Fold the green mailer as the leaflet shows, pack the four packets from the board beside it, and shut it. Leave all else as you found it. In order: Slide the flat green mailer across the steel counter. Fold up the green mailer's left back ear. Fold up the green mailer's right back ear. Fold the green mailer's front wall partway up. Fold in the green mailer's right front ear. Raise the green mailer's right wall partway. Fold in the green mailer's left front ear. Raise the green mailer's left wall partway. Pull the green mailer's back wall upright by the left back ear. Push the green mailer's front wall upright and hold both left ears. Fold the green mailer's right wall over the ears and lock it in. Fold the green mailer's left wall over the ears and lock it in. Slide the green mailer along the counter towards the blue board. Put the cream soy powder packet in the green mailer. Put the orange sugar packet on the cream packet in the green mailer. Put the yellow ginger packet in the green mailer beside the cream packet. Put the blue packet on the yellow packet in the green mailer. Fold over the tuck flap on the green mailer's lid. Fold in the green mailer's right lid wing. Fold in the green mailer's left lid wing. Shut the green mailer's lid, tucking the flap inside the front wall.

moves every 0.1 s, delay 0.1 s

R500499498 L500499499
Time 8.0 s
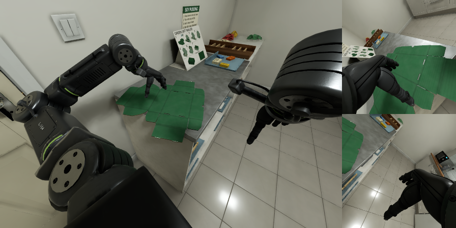C543 R555556300500600500574500567081t513490603i518589604m503590605r489590602l476588586e574488221 L484567362500600500426500433081t513510603i518411604m503410605r489410602l476412586e406556317 E547543

R500497498 L500497499
R500492498e500492501 L500491498e500492500
R500483499e500484501 L500483498e500483500
R500474499e500476501 L500473498e500475500
R500466499e500472499 L500466498e501471502
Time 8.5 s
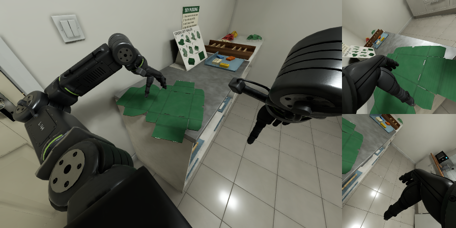C543 R555555300500600500574500567081t513490603i518589604m503590605r489590602l476588586e574488221 L484567362500600500426500433081t513510603i518411604m503410605r489410602l476412586e406556317 E547543

R500466498e500471499 L500465499e502471502
R500468498e500471500 L500468499e501471501
R500469498e500471501 L500469499e500471500
R500469499e499470501 L500469498e500470500
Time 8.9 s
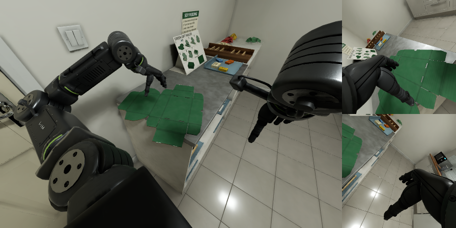C543 R555554300500600500574500567081t513490603i518589604m503590605r489590602l476588586e574486220 L484565362500600500426500433081t513510603i518411604m503410605r489410602l476412586e407554318 E547543

R500470499e499470501 L500469498e500470500
R500470499e499471501 L500470498e500471500
R500472498e500472501 L500471499e500472500
R500474498e500472502 L500474499e499473499
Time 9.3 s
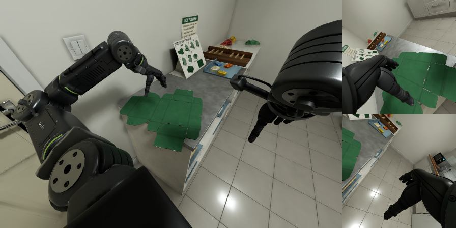C543 R555554300500600500574500567081t513490603i518589604m503590605r489590602l476588586e574488220 L484565362500600500426500433081t513510603i518411604m503410605r489410602l476412586e407555318 E547543

R500481498e500475503 L500480499e498476497
hold
hold
L500498498
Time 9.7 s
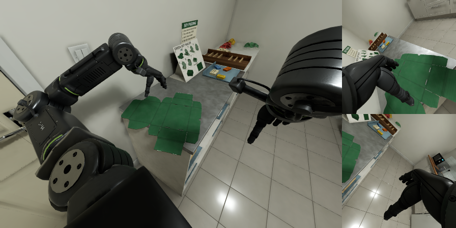C543 R555556300500600500574500567081t513490603i518589604m503590605r489590602l476588586e574488221 L484567363500600500426500433081t513510603i518411604m503410605r489410602l476412586e406556317 E547543

hold
hold
B500499502
B502495508
B506488518
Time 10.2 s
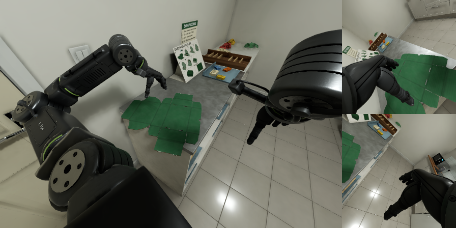C543 R555556300500600500574500567081t513490603i518589604m503590605r489590602l476588586e574488221 L484567362500600500426500433081t513510603i518411604m503410605r489410602l476412586e406556317 E547543

R501499498 B510479529
B514472539
B517466549
B521460558
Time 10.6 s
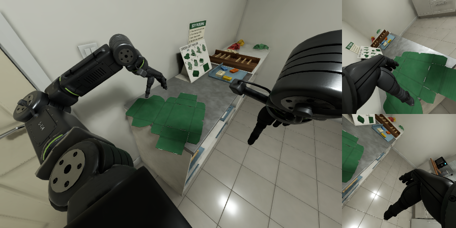C543 R556556300500600500574500567081t513490603i518589604m503590605r489590602l476588586e577488221 L484567362500600500426500433081t513510603i518411604m503410605r489410602l476412586e407556315 E547543

B524454566
B526450572
B528448577
B530445581
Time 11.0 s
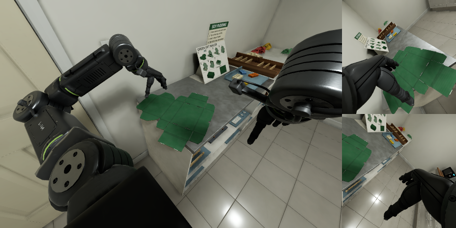C543 R555556300500600500574500567081t513490603i518589604m503590605r489590602l476588586e577488222 L484567362500600500426500433081t513510603i518411604m503410605r489410602l476412586e407556314 E547543

B531443584
B531443584
B531444583
B530445580
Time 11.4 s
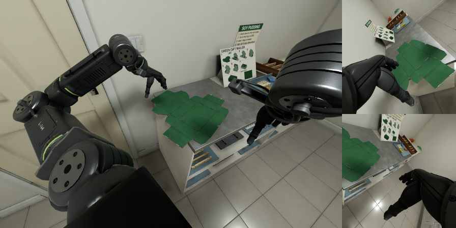C543 R555556300500600500574500567081t513490603i518589604m503590605r489590602l476588586e574488221 L484567363500600500426500433081t513510603i518411604m503410605r489410602l476412586e406556318 E547543

B528448577
B526452571
L499499499 B523456565
B520461557
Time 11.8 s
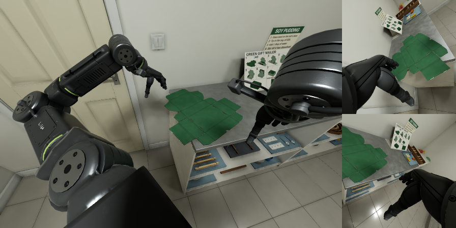C543 R555556300500600500574500567081t513490603i518589604m503590605r489590602l476588586e576488223 L484567363500600500426500433081t513510603i518411604m503410605r489410602l476412586e406556315 E547543

B517467548
B514473538
B509480528
B505488517
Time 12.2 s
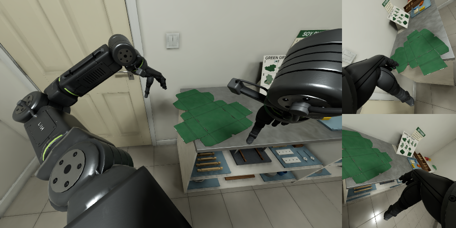C543 R555556300500600500574500567081t513490603i518589604m503590605r489590602l476588586e574488222 L484567363500600500426500433081t513510603i518411604m503410605r489410602l476412586e405556316 E547543

hold
hold
hold
hold
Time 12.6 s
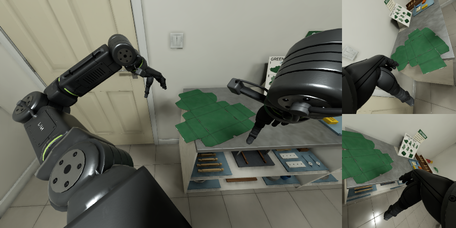C543 R555556300500600500574500567081t513490603i518589604m503590605r489590602l476588586e574488221 L484567362500600500426500433081t513510603i518411604m503410605r489410602l476412586e406556317 E547543

hold
hold
hold
hold
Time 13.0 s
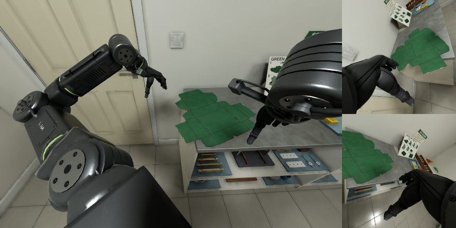C543 R555556300500600500574500567081t513490603i518589604m503590605r489590602l476588586e574488221 L484567362500600500426500433081t513510603i518411604m503410605r489410602l476412586e406556317 E547543

hold
B501498503
B504492511
B508484523
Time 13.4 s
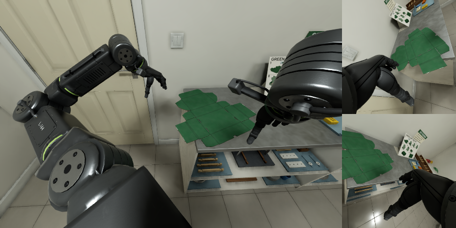C543 R555556300500600500574500567081t513490603i518589604m503590605r489590602l476588586e575488221 L484567362500600500426500433081t513510603i518411604m503410605r489410602l476412586e407556316 E547543

B511477534
B515470544
B519464553
B522458562
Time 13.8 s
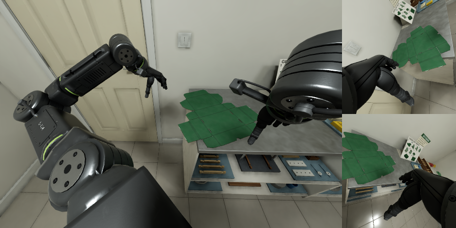C543 R556556300500600500574500567081t513490603i518589604m503590605r489590602l476588586e577488221 L484567362500600500426500433081t513510603i518411604m503410605r489410602l476412586e407556315 E547543

B524454569
B527450575
B529447579
B530445582
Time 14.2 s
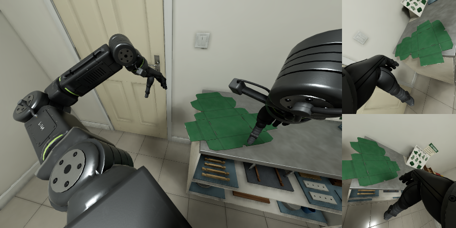C543 R555556300500600500574500567081t513490603i518589604m503590605r489590602l476588586e575488221 L484567362500600500426500433081t513510603i518411604m503410605r489410602l476412586e407556317 E547543

B531444584
B531444584
B531445582
B529447579
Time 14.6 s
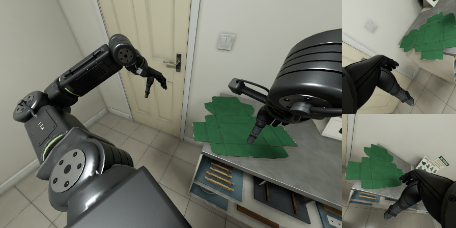C543 R555556300500600500574500567081t513490603i518589604m503590605r489590602l476588586e577488223 L484567363500600500426500433081t513510603i518411604m503410605r489410602l476412586e406556314 E547543

B527450574
B524454568
B522459561
B519464553
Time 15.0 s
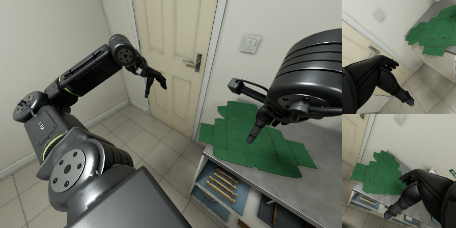C543 R555556300500600500574500567081t513490603i518589604m503590605r489590602l476588586e573488222 L484567363500600500426500433081t513510603i518411604m503410605r489410602l476412586e406556318 E547543

B515470543
B511477533
B507485523
B504493512
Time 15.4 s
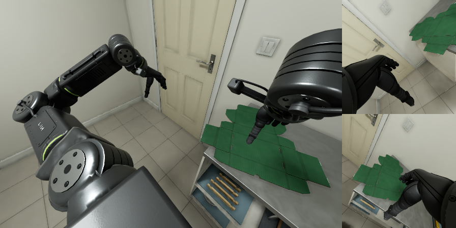C543 R555556300500600500574500567081t513490603i518589604m503590605r489590602l476588586e574488222 L483567363500600500426500433081t513510603i518411604m503410605r489410602l476412586e405556317 E547543

hold
hold
hold
hold
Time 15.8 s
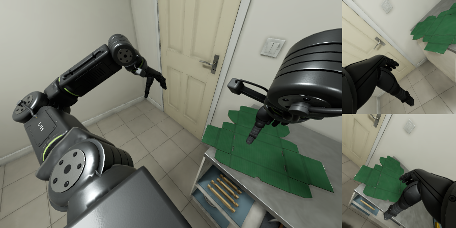C543 R555556300500600500574500567081t513490603i518589604m503590605r489590602l476588586e574488221 L484567362500600500426500433081t513510603i518411604m503410605r489410602l476412586e406556317 E547543

hold
hold
hold
hold
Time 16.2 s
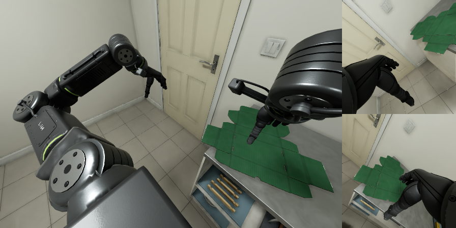C543 R555556300500600500574500567081t513490603i518589604m503590605r489590602l476588586e574488221 L484567362500600500426500433081t513510603i518411604m503410605r489410602l476412586e406556317 E547543

E496501
E479503
E449508
E414513
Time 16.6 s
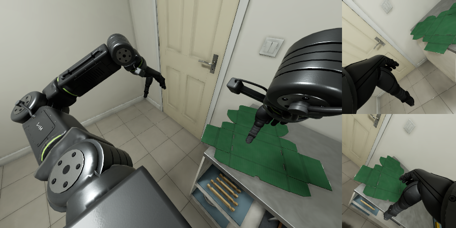C543 R554556301500600500573500569081t513490603i518589604m503590605r489590602l476588586e574488222 L481567362500600500427500431081t513510603i518411604m503410605r489410602l476412586e405556315 E546543

E383518
E363521
E355522
E362521
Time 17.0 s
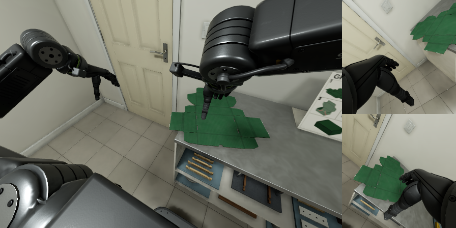C547 R513554320500600500531500595081t513490603i518589604m503590605r489590602l476588586e569486260 L421566339500600500468500405081t513510603i518411604m503410605r489410602l476412586e375554262 E518547

E383518
E415513
hold
hold
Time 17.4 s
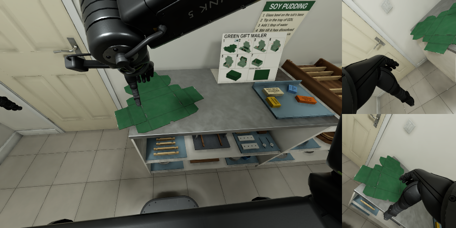C551 R471553317500600500484500599081t513490603i518589604m503590605r489590602l476588586e548485290 L380564292500600500515500401081t513510603i518411604m503410605r489410602l476412586e375553202 E491552

hold
hold
hold
hold
hold
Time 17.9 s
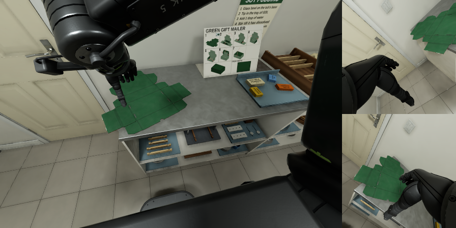C552 R467553316500600500480500598081t513490603i518589604m503590605r489590602l476588586e545485292 L377564287500600500520500402081t513510603i518411604m503410605r489410602l476412586e376553197 E488552

hold
Li499500500m500511500r500504501
Li497500500m500533492r500524499l501513505
Li496500500m501548473r501551481l504539502
Li496500500m502540461r502550460l506553481
Lm502520466r503530456l504541462
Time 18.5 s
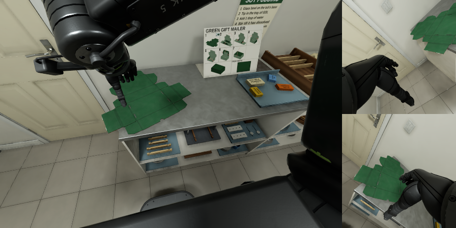C552 R467553316500600500480500598081t513490603i518589604m503590605r489590602l476588586e545485292 L377564287500600500520500402063t513510603i514411604m504458581r490459585l479450588e376553197 E488552

Ll503517464
Lm500501493l501502482
Lr500499497
Lr500500499l501500498
